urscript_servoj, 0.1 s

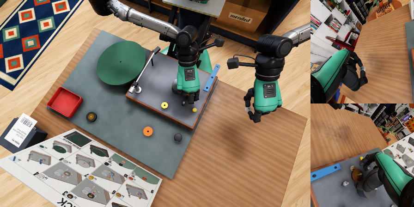R joints 94 10 -90 96 -125 71 -118, 474 148 934, -1 0 -100, 86 50 -1, 50, tips 15 14 124, 24 79 125, 6 79 125, -10 40 66, -22 39 60. L joints 134 81 -123 125 -124 78 -102, 491 352 991, 7 3 -100, -86 -51 -8, 5, tips 17 -33 106, 18 -60 108, 6 -45 63, -10 -43 56, -22 -42 51. Torso joints 232. Base. Camera 745 163 1588, -25 -18 -95, -40 92 -6
servoj([1.6469, 0.1738, -1.5647, 1.6807, -2.1855, 1.2340, -2.0651]) # right
rq_move(123) # right
set_thumb([0.015, 0.014, 0.124]) # right
set_index([0.024, 0.079, 0.125]) # right
set_middle([0.006, 0.079, 0.125]) # right
set_ring([-0.010, 0.040, 0.066]) # right
set_little([-0.022, 0.039, 0.060]) # right
servoj([2.3474, 1.4077, -2.1506, 2.1761, -2.1605, 1.3567, -1.7801]) # left
rq_move(243) # left
set_thumb([0.017, -0.033, 0.106]) # left
set_index([0.018, -0.060, 0.108]) # left
set_middle([0.006, -0.045, 0.063]) # left
set_ring([-0.010, -0.043, 0.056]) # left
set_little([-0.022, -0.042, 0.051]) # left
set_torso([0.232])
set_base([0.000, 0.000, 0.0000])

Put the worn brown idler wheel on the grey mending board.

servoj([1.6322, 0.1736, -1.5810, 1.6787, -2.2070, 1.2183, -2.0556]) # right
rq_move(122) # right
set_index([0.024, 0.080, 0.125]) # right
set_little([-0.021, 0.039, 0.060]) # right
rq_move(255) # left
set_thumb([0.017, -0.036, 0.103]) # left
set_index([0.020, -0.053, 0.104]) # left
set_little([-0.021, -0.041, 0.051]) # left
set_base([0.000, 0.000, -0.0002])
